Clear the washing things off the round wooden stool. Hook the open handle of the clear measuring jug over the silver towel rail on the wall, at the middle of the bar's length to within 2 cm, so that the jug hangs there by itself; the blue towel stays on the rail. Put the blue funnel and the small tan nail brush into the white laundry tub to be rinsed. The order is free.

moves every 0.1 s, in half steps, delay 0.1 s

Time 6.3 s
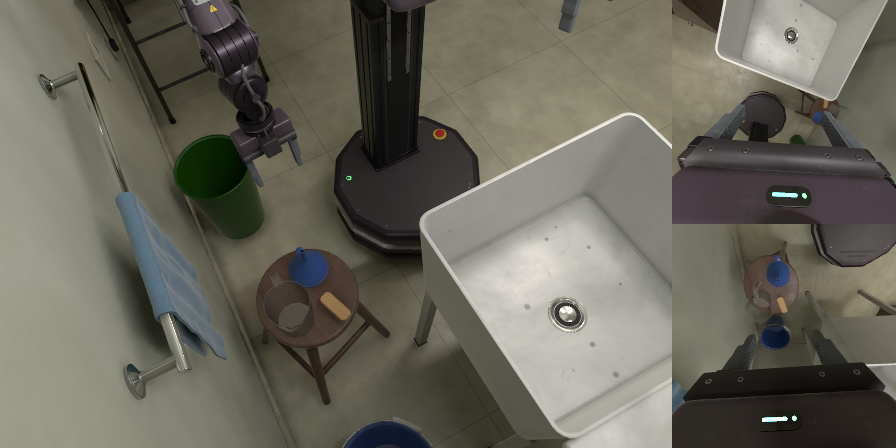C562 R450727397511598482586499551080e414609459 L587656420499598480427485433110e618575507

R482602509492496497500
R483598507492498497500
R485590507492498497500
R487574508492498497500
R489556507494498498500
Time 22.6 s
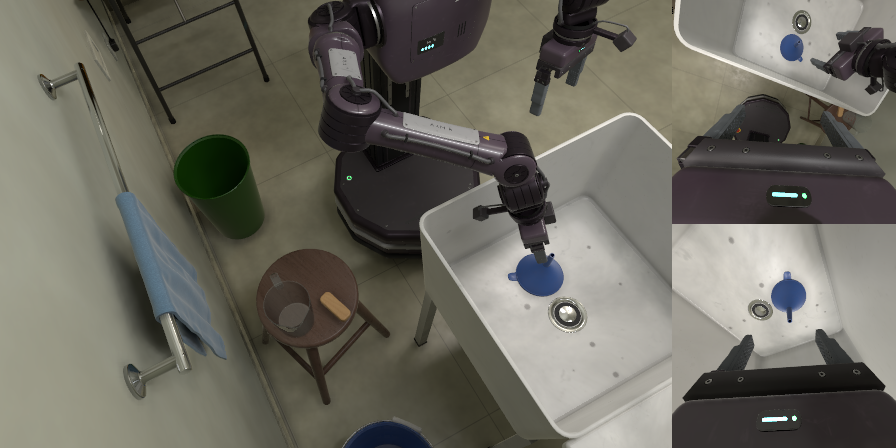C562 R580755370535594496500504600090e485670391 L587707421499598480427485433110e618627507

R432414488499516497500e427462515
R424420487499516497500e425474517
R416432486501516498500e421482520
R407444483501516498500
R401458481500514500500
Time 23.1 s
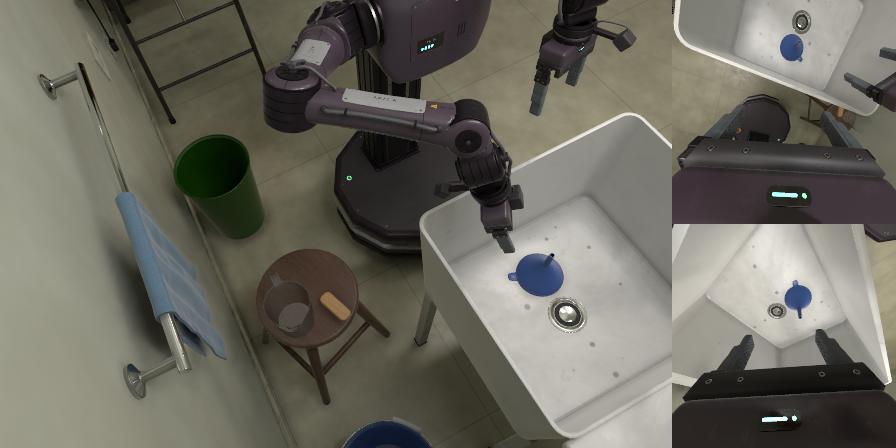C562 R558734366537592490516505599090e462663397 L587707421499598480427485433110e618627507

R396468482501514503500
R393480480501516503500e426510530
R391490480501514503500e430516533
R391502480502514505500e437524529
R392514482504514506500e446528528
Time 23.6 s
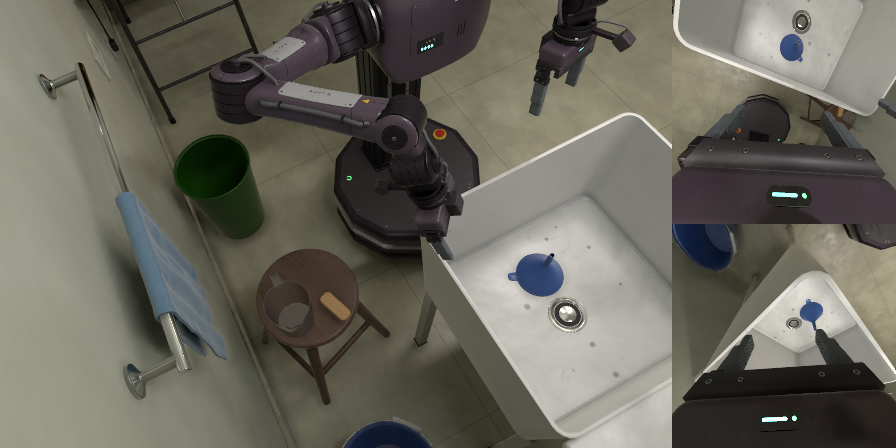C562 R529730360534593486529504596090e440668405 L587707421499598480427486433110e618627507

R394526483506516508500
R398538484507516511500
R405550489508516513500
R412564491509516516500
R422578494509516516500
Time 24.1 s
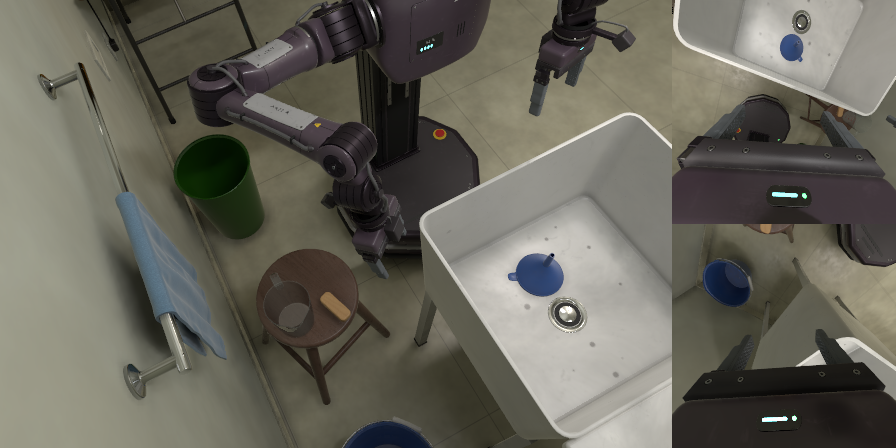C562 R501742356522597489542501591090e430676411 L587707421499598480427486433110e618627507

R429586497511516517500e499512497
R440592503513516519500
R450596504512514521500
R458602505514514522500
R464602507514514520500
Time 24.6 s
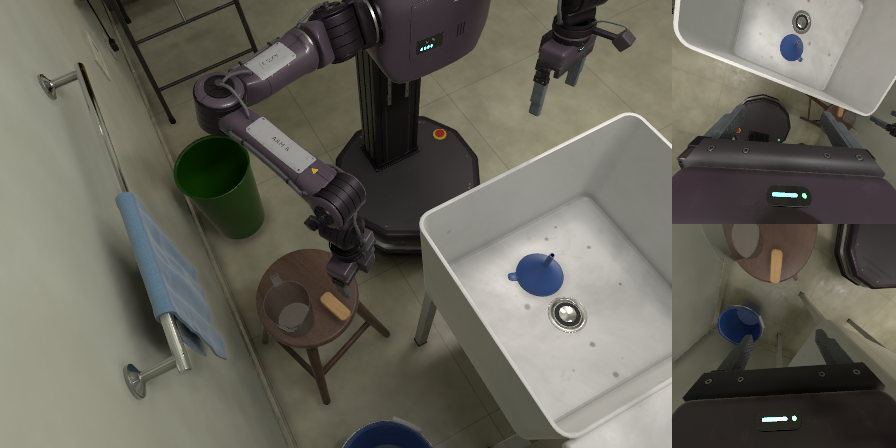C562 R486766355506600498554499584090e431679409 L587707421499598480427486433110e618627507

R468602508514514520500
R470602509513514519500
R470602509513512519500
R468602508513512519500e555554462
R471602511513512517500e558566467 Le501500496
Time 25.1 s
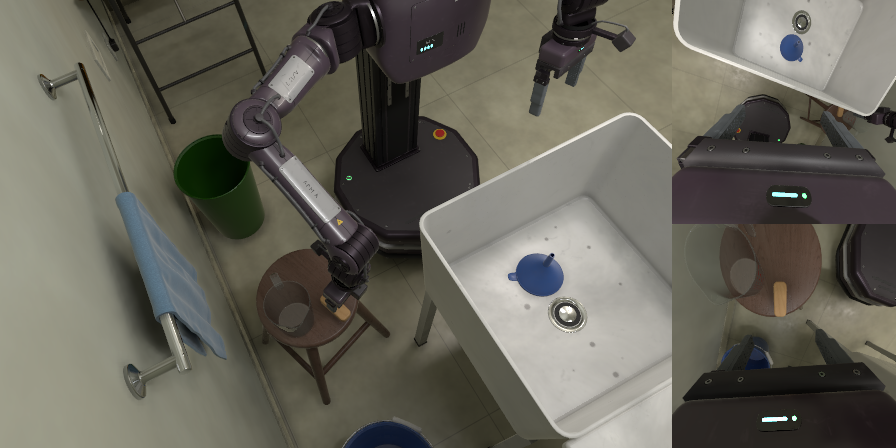C562 R477795357488598512564499577090e444685398 L587707421499598480427486433110e618627507

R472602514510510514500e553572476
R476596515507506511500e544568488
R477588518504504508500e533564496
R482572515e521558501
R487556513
